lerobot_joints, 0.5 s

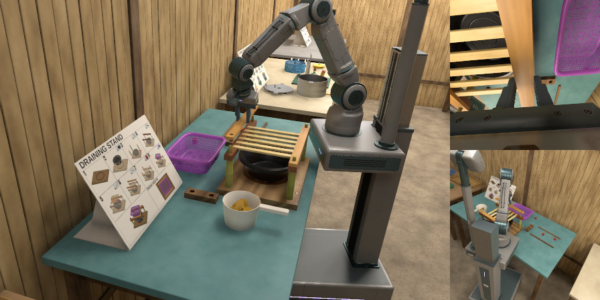R joints -15 26 11 104 -21 65 144, 488 127 240, -10 -32 -94, 96 -28 0, 29. Torso joints 533. Base. Camera 552 1534 771, 0 -90 -43, -100 -2 4
{"j1.pos": -15.4, "j2.pos": 26.4, "j3.pos": 10.8, "j4.pos": 104.3, "j5.pos": -21.3, "j6.pos": 65.2, "j7.pos": 144.0, "grip.pos": 26, "t1.pos": 532.6, "forward.pos": 0.0, "left.pos": 0.0, "turn_left.pos": 0.0}

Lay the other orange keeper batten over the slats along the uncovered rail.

{"j1.pos": -16.2, "j2.pos": 29.6, "j3.pos": 9.9, "j4.pos": 105.3, "j5.pos": -22.4, "j6.pos": 61.6, "j7.pos": 145.5, "grip.pos": 17, "t1.pos": 532.6, "forward.pos": 0.0, "left.pos": 0.0, "turn_left.pos": 0.0}
